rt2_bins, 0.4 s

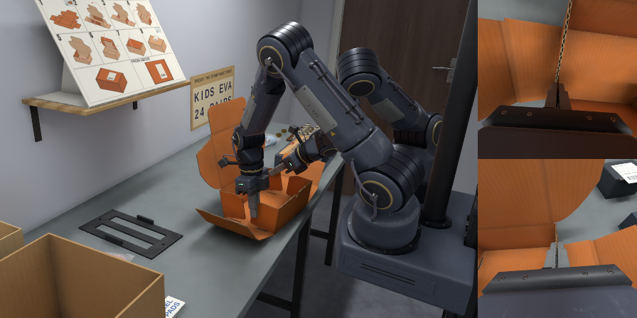R 467 -118 80, 76 -1 -64, -1 -100 0, 2. L 410 113 52, -14 0 -99, -1 -100 0, 3. Base. Camera -52 1020 613, 46 -81 -37, -86 -51 3

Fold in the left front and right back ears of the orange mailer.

0 119 128 123 128 94 128 255 128 128 128 128 128 128 245 128 128 128
